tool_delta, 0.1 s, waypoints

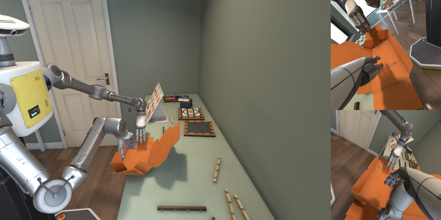R -230 589 826, -3 100 -6, 20 6 98, 76, tips 11 5 134, 25 97 136, 6 99 135, -11 100 131. L -201 690 1162, -1 100 9, -8 -9 99, 38, tips 31 -105 101, 29 -155 104, 5 -163 114, -19 -156 106. Base. Camera 1524, -1 39 92, 100 2 0

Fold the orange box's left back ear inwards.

R483560531494499491504t500497499i500502500m500501500r500501500 L477581498502500500501t500499500i500500500m500497497r500500500 B500499500
